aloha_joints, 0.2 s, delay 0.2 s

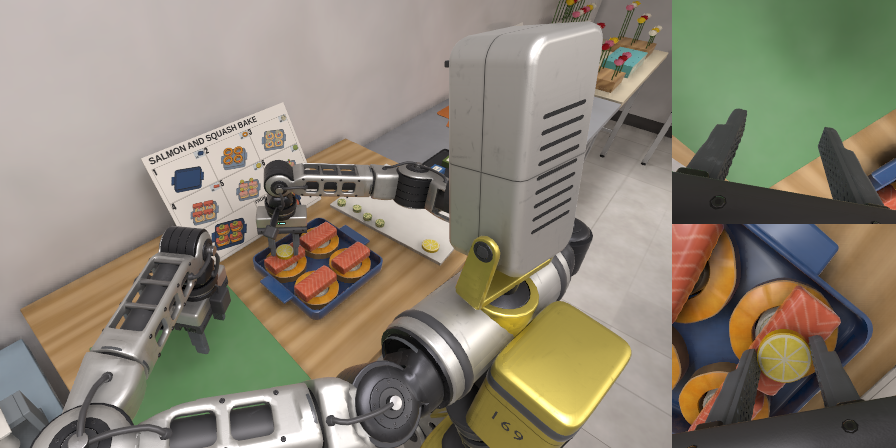R joints 85 -4 -80 55 -101 96 93, 515 48 65, 0 -1 -100, 57 82 0, 42. L joints 121 69 -114 117 -78 89 86, 376 300 122, 0 0 -100, 64 -77 0, 62. Torso joints 399. Base. Camera -89 412 755, 57 -50 -65, -64 -77 3
[2.112, 1.200, -1.998, 2.044, -1.367, 1.559, 1.498, 0.56, 1.480, -0.064, -1.396, 0.961, -1.756, 1.668, 1.620, 0.38, 0.399, 0.000, 0.000, 0.000]

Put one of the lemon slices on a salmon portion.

[2.112, 1.200, -1.998, 2.044, -1.367, 1.559, 1.498, 0.56, 1.479, -0.063, -1.397, 0.962, -1.756, 1.667, 1.620, 0.53, 0.399, 0.000, 0.000, 0.000]
